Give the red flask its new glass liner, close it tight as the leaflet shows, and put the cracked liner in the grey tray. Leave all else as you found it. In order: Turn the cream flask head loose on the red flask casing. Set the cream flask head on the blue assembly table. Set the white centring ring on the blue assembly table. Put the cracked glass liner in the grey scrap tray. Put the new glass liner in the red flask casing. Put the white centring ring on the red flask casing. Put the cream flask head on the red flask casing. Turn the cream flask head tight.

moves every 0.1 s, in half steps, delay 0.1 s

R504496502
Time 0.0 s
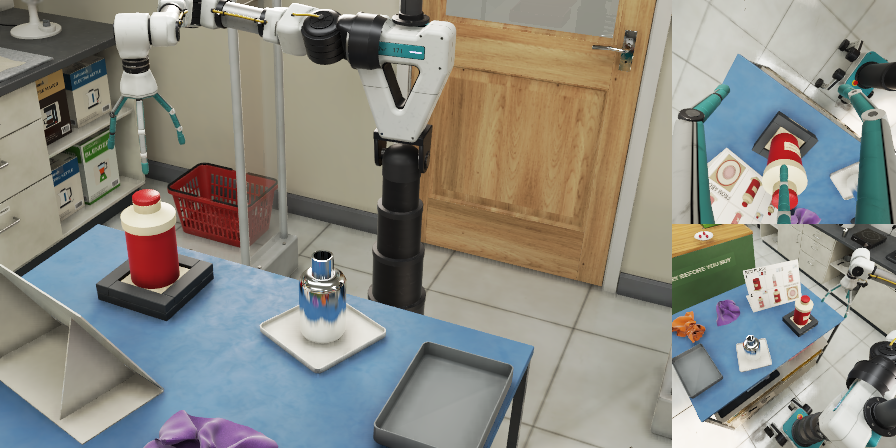C530 R387725715500600500594500465175t500404700i583548700m417548700e406663805

R504494500500508500500t500506500i495497500m505497500
R504486500500522500500t500512500i490494500m510494500
R504478494500548500500t500512500i490494500m510494500
R506470486500578500500t500511500i491495500m509495500
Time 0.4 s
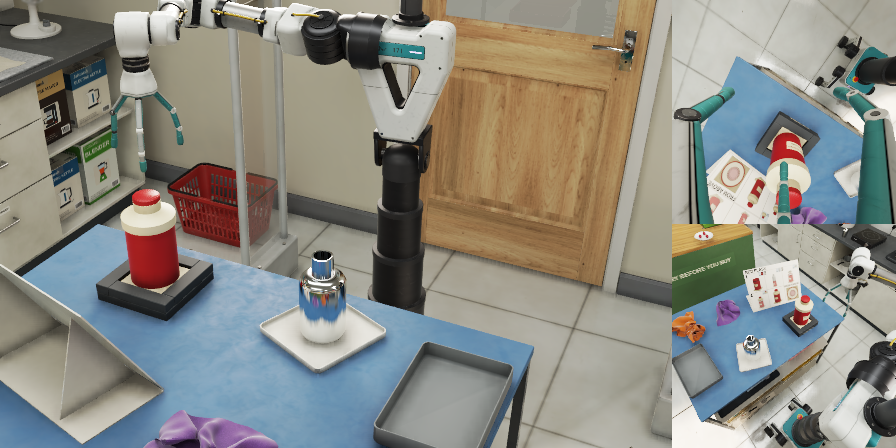C530 R387724715500600500591500458160t500414700i575543700m425543700e406663804

R508468472500604500500t500511500i490495500m510495500
R510472460500620500500t500506501i492496502m508496502
R512480450500628500500t500523502i471483502m529483502
R514488442500632500500t500502499i499499499m501499499
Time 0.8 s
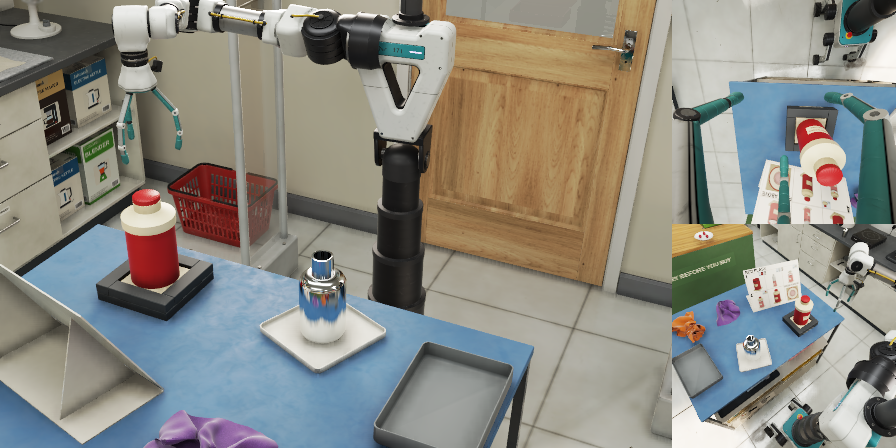C530 R388719710500600500551500414134t500426700i563537701m437537701e404665800

R516492436500632500500t500513499i485491499m515491499
R516496432500632500500t500489499i514508498m486508498
R516496430500632502500
R516498432500634500500t500490499e486528430
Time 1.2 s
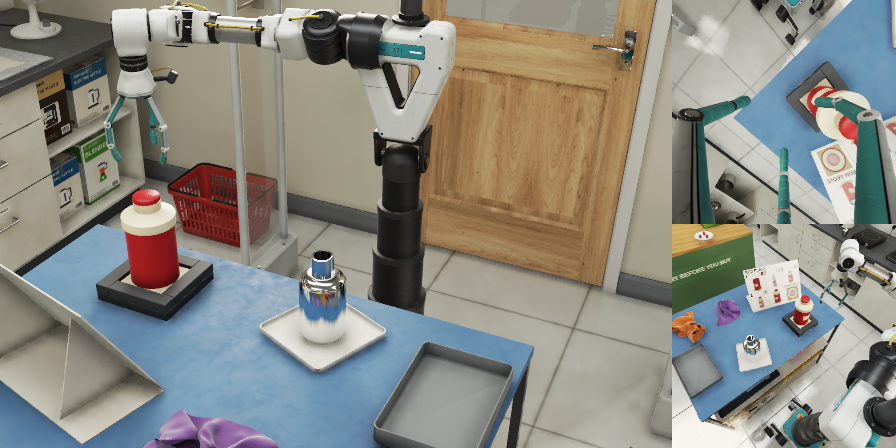C530 R390718699500600500476500403119t500432700i556532701m444532701e401671788

R516496432500634502500
R516496432500634500500
R516496432500632502500
R518498432498632502500
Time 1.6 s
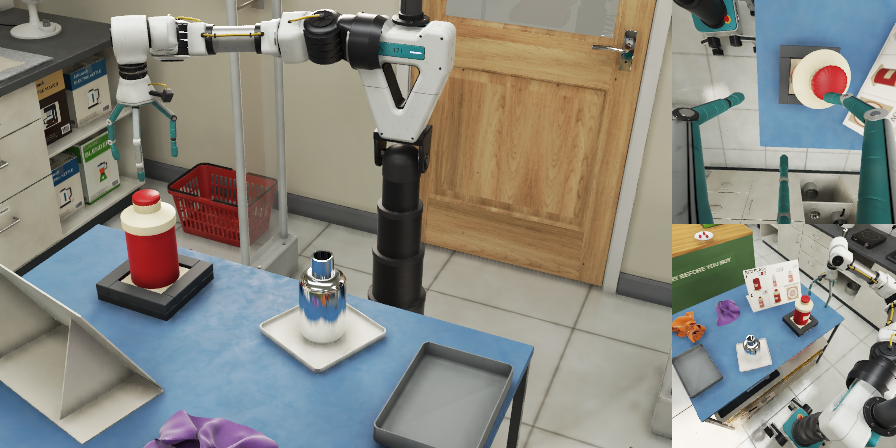C530 R392718687500600501414501449134t500426699i563537700m437537700e399676775

R518498432498632502500e500508436
R518498432498632500500e500494438
R516496434500630500500e502486442
R514496436500624500500e502482448
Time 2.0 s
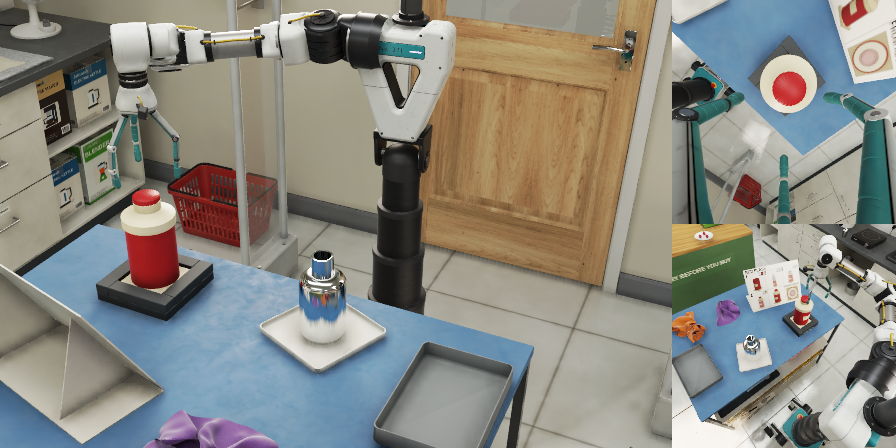C530 R395718675500600500403500524134t500426699i563537700m437537700e398678762

R512496446500602502500e502478460
R510498462498576502500
R508496480498546502500
R506496492
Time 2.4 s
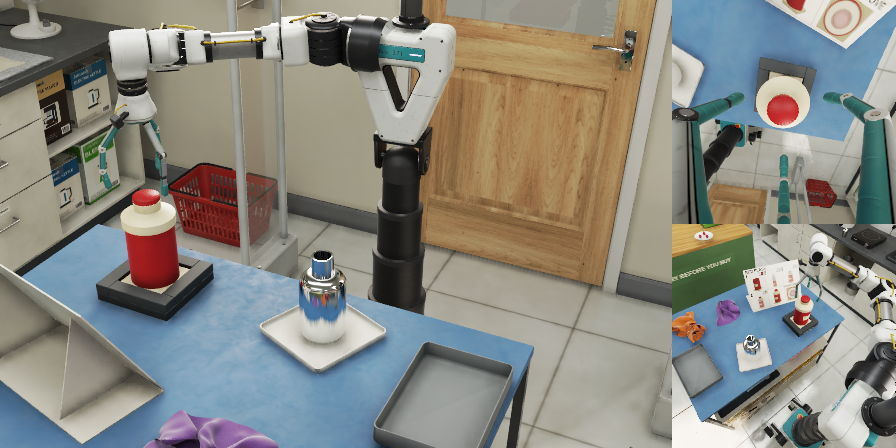C530 R396718666500600500431500573134t500426699i563537700m437537700e399674754

R504496498500508500500
hold
hold
hold
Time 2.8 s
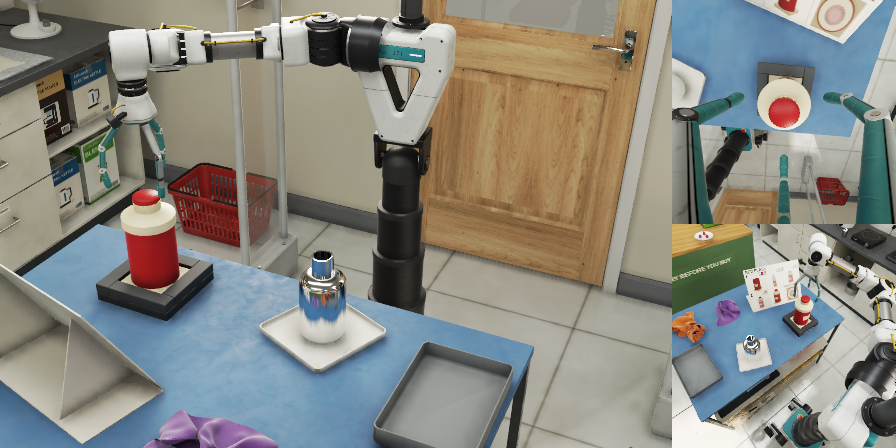C530 R396718665500600500436500577134t500426699i563537700m437537700e399674753

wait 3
R506496502
hold
R506494504
hold
R504496502
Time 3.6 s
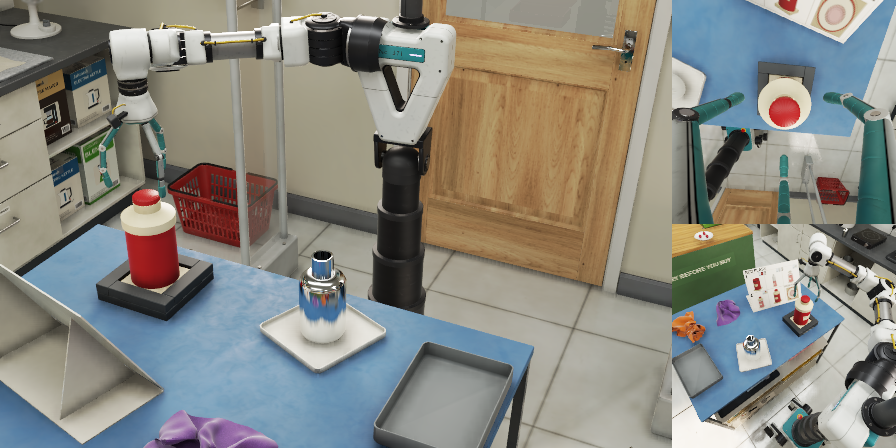C530 R396718666500600500436500577134t500426699i563537700m437537700e399674753

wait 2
R504510500500502500500t500501500
R504524502500506500500t500513501i485491501m515491501
R502550502500512500500t500502500i499499500m501499500
R500570502500516502500t500510500i489493500m511493500
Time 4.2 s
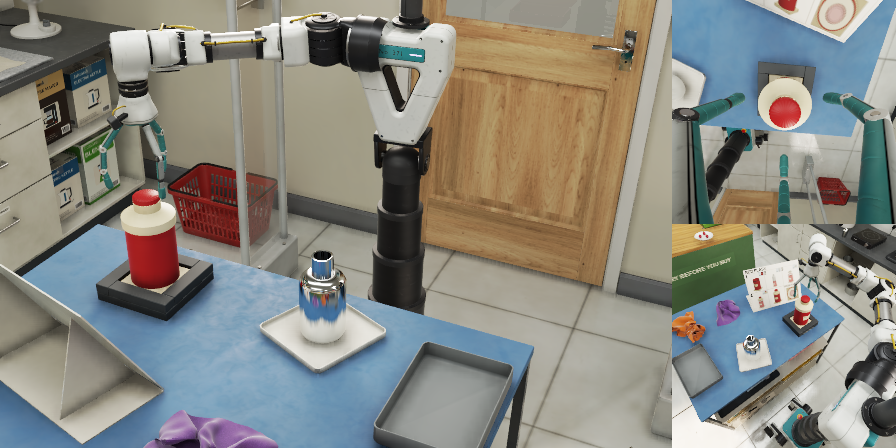C530 R397720666500600500437500578126t500431700i560535700m440535700e399675753

R500584500500520502500t500495500i506504499m494504499
R502586502500520500500t500496500
R502570502498516500500m493504499
R502550502498512500500
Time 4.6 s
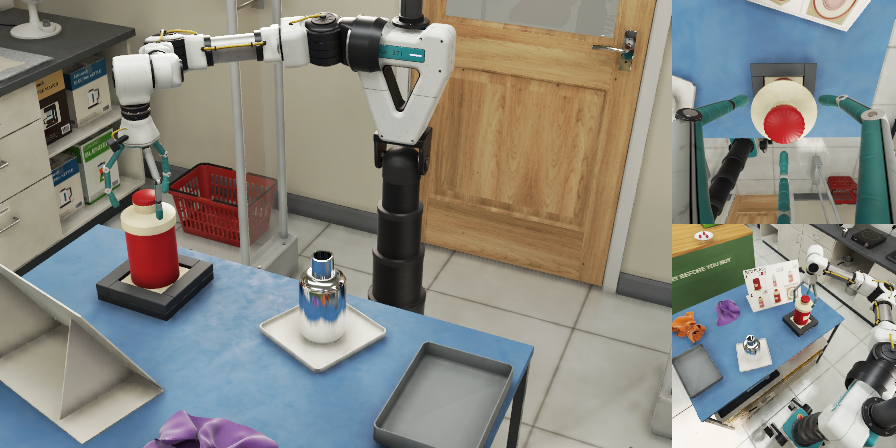C530 R396733665500600501446499584124t500431700i559534700m441534700e399679755

R502526502
hold
hold
hold
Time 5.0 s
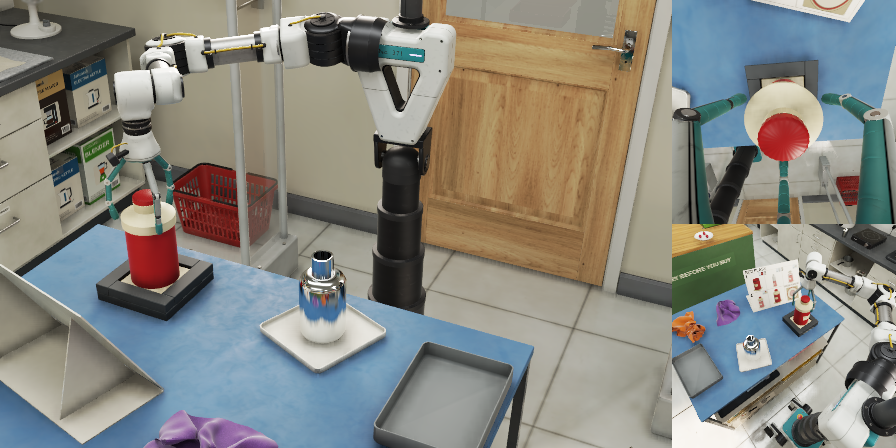C530 R396740666500600500450500587128t500430700i561535700m439535699e399681757

hold
Rt500505500i496497500m505497500
R504498502500498500500t500510500i491494500m510494500
R504498502500496500500t500504500i495497501m506497501
Rt500518499i476486499m525486499
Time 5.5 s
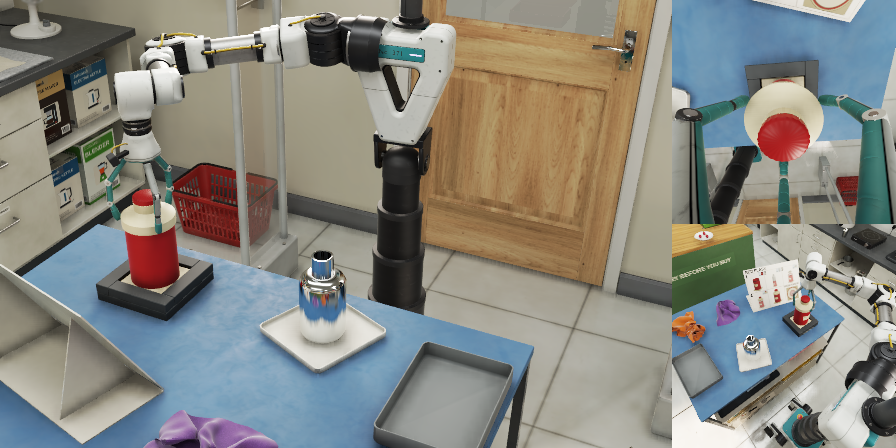C530 R396740666500600500450500586116t500436700i556532700m444532699e399681757

R502498500500496500500t500537497i454474493m548473493
R502498500500492500500t500551491i438464483m564464483
R502496502500474500500t500549492i439464484
R502496502500448500500t500547493i441464485m562464484
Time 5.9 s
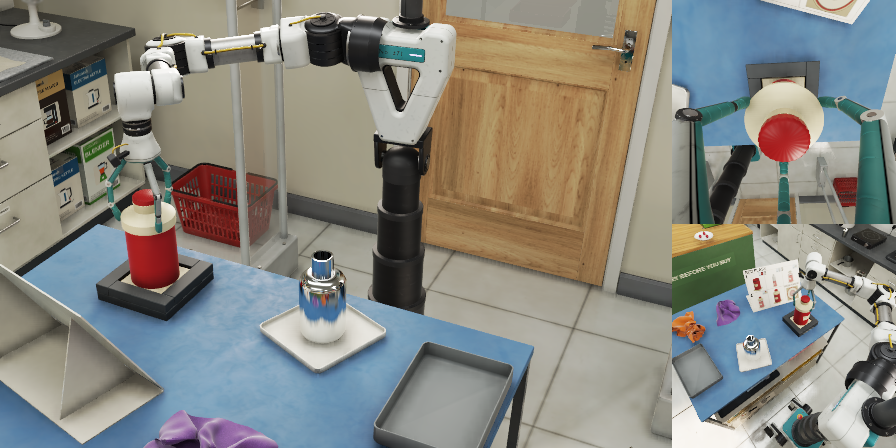C530 R396740665500600500446500584111t500439699i553532700m446532699e399681756

R502496502500412500500t500542494i446466487m557467487
R502496502500380500500t500538496i450469490m552469490e500496504
R502496502500362500500t500536497i453470491m550471491
R502496502500354500500t500535497i455471492m548473492
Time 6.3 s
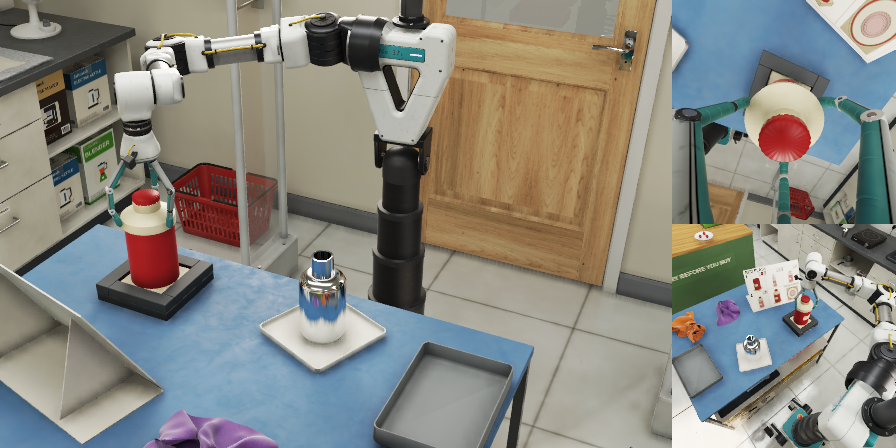C530 R396740666500600501411500546111t500439699i553532700m445531700e399681756

R502496502500352500500t500534497
R502496500500350500500t500535497m549472491e500498504
R502496500500350500500
R502496500500350500500
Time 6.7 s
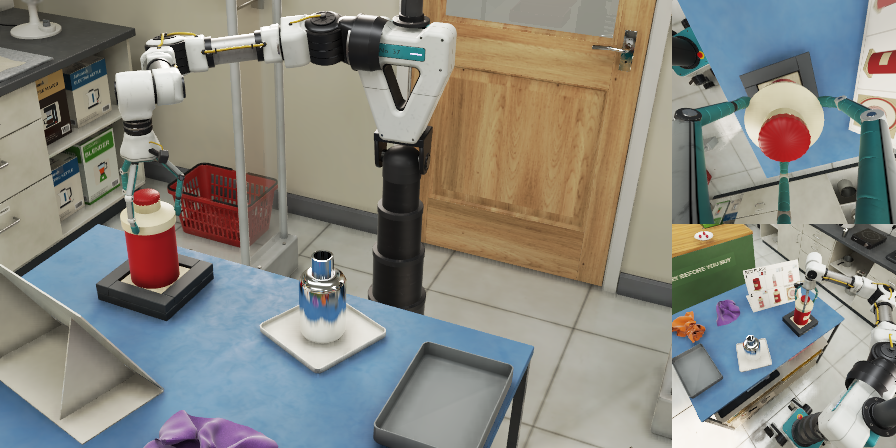C530 R396740666500600500408500461111t500439699i554531700m446532700e399680757

R502496500500352500500
R502496500500352500500e498494502
R502496500500352500500
R502496500500350500500
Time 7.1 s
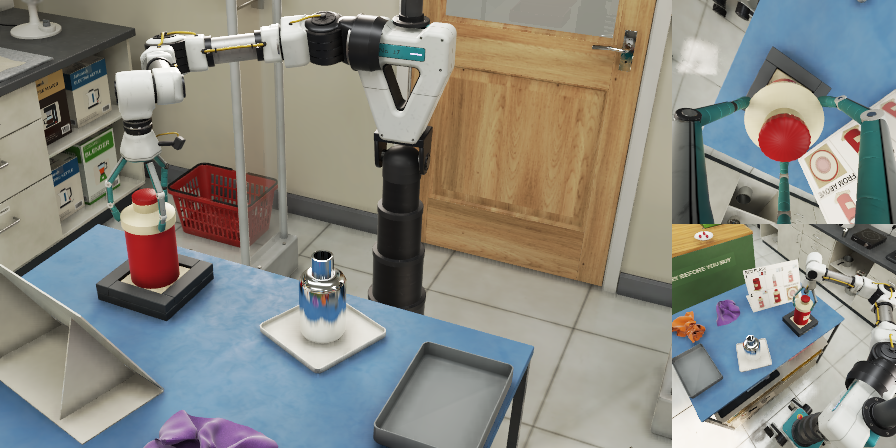C530 R396740666499600500471500404111t500439699i554531700m446532700e399680757

R502496498500350500500
R502496498500350500500
R504496500500350500500
R504496500500352500500e500496500
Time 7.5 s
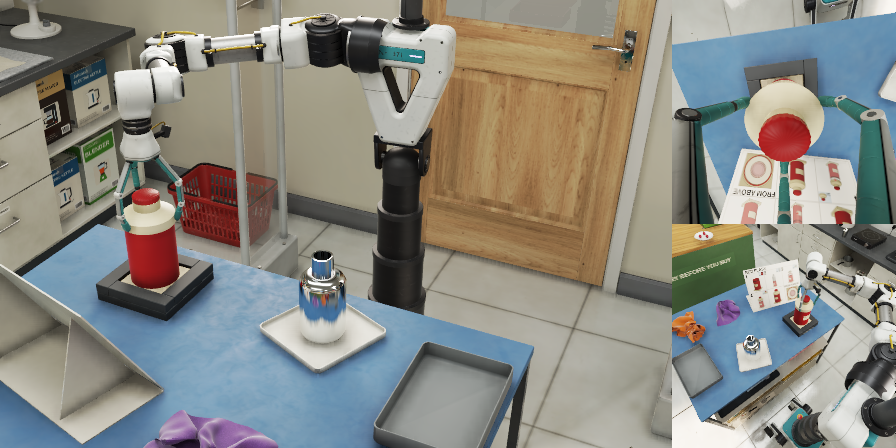C530 R396739666500600500555500417111t500439699i554531700m446532700e399680757

R504496500500352502500
R504496500500352502500
R504496500500350502500i453473492m547472492
R504496500500350500500
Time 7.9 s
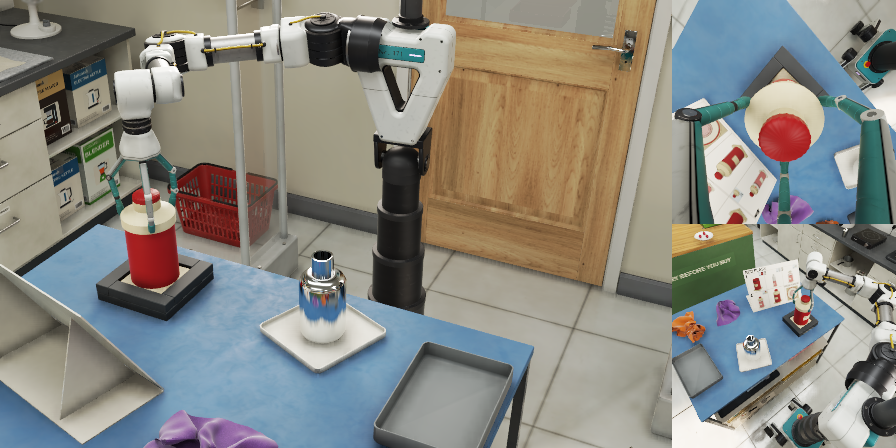C530 R396739666500600500599500489111t500439699i554531700m446532699e399679757

R504496500500350500500e500498500
R504496500500350500500
R504494500500350502500
R504494500500354502500t500534497i455472492
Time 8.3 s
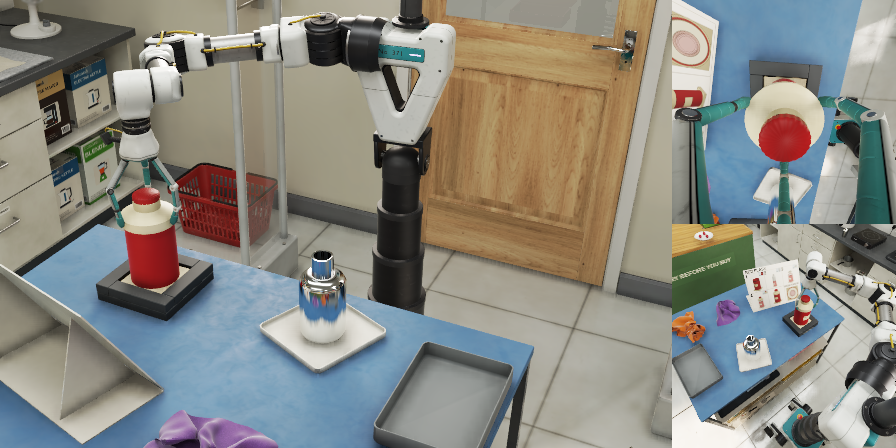C530 R396739666501600500572499570111t500439699i554532700m446532700e399679757

R504496500500372502500e500498502
R504496502500398500500
R504496502500436500500
hold
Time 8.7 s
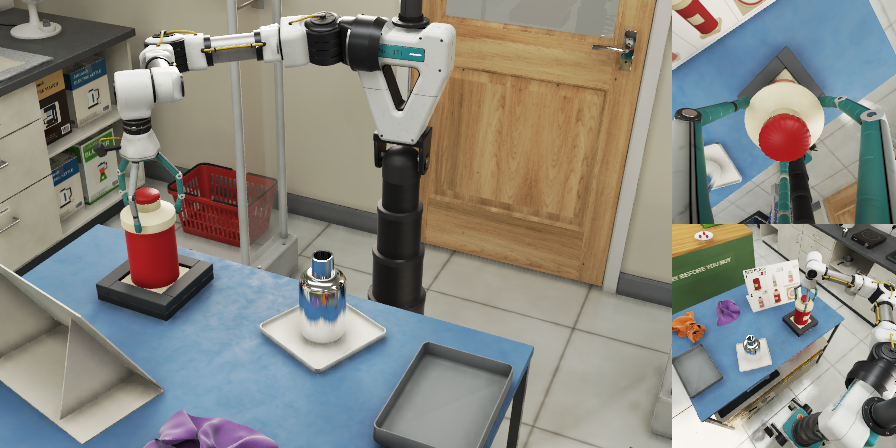C530 R396739666500600501508499600111t500439699i554532700m446532700e399679756

Rm546472492
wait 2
Rt500526499i466479496m535479496
Rt500509500i488493500m512493500
R504496502498502500500t500499500i501500500m499500500
R504496502498506500500t500499500i501501500m499501500
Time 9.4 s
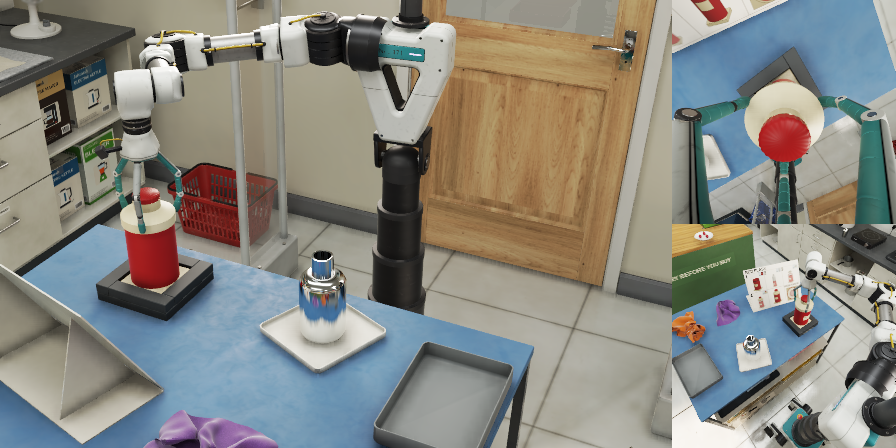C530 R396739666500600500500500600113t500438699i554532700m445532699e399679756

R504496502500526500500t500499500i501501500m499501500
R502496502500550500500t500498500i501501500m498501500
R502496500500584500500t500493500i504503500m495502500
R502496500500612502500i505503500
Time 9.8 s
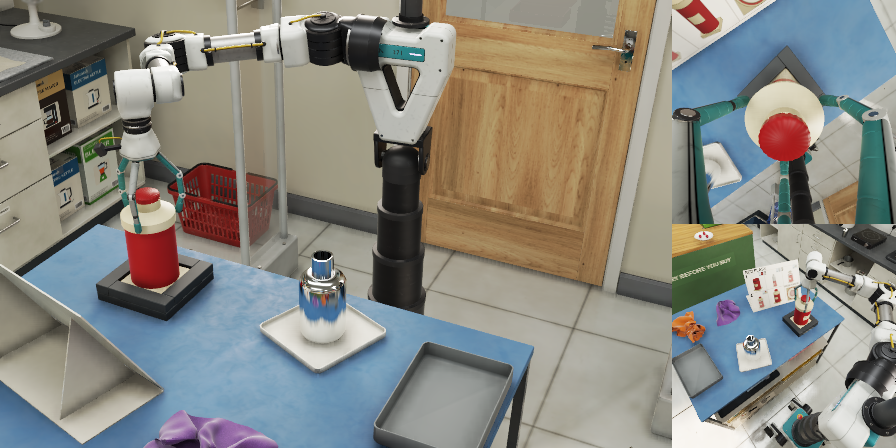C530 R396739666500600500519500598119t500435699i557533700m443534699e399679757

R504498502500630502500t500497500i503501500m498501500e500500500
R504498502500638500500i500499500
R504498502500640500500t500501501
R504498502500640500500
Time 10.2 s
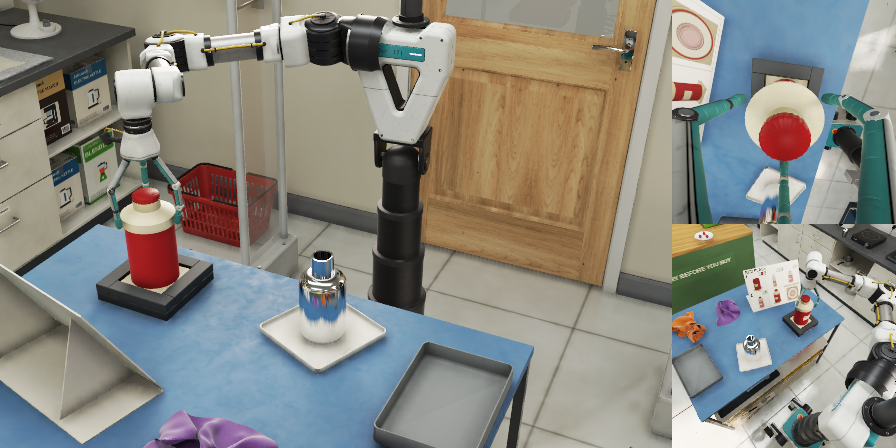C530 R396739666500600500581500559127t500430699i560535700m440535699e399679757

R504498502500640500500e500500500
R504498500500640500500
R502496500500642500500
R502496502500642500500
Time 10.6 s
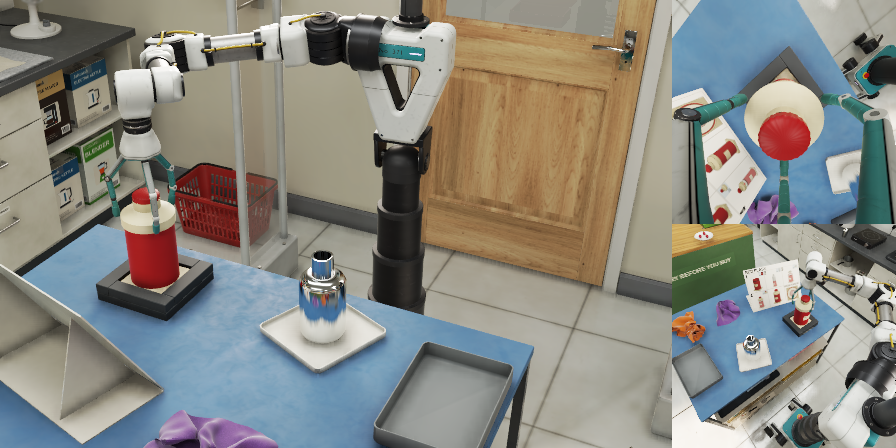C530 R396739666500600500598500480126t500431700i560535700m440535699e399679757

R502496502500640500500e500500502
R504496502500640500500
R504496502500640500500
R504498500500640500500
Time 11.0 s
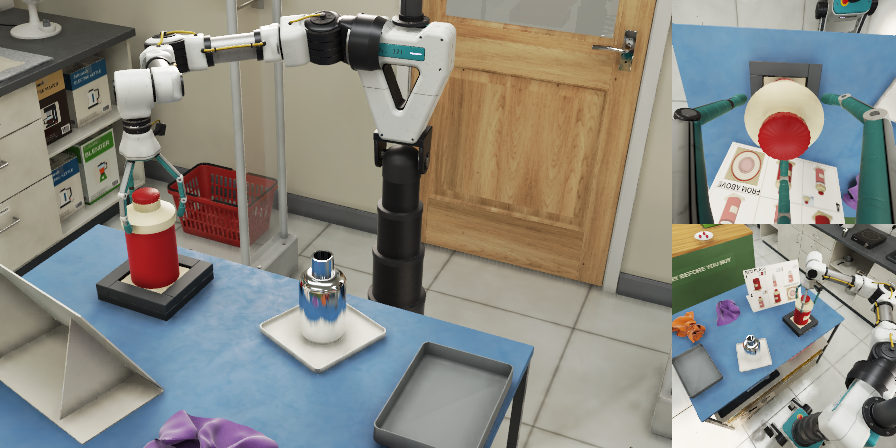C530 R396739666500600500551500414126t500431700i560535700m440535699e399679757

R504498500500640500500e500500502
R504498502500638500500
R502496502500620500500
R502496502500594500500
